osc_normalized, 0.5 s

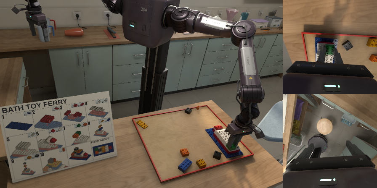R 512 -372 361, 0 0 -100, 0 -100 0, 110. L 239 682 72, 0 1 -100, 82 -58 0, 25. Base. Camera 1053 685 779, -68 -46 -57, -60 79 8

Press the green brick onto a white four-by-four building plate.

[0.005, 0.019, 0.004, 0.000, 0.000, 0.000, -1.00, 0.001, 0.012, 0.057, -0.003, 0.002, 0.002, 0.33, 0.000, 0.000, 0.000]
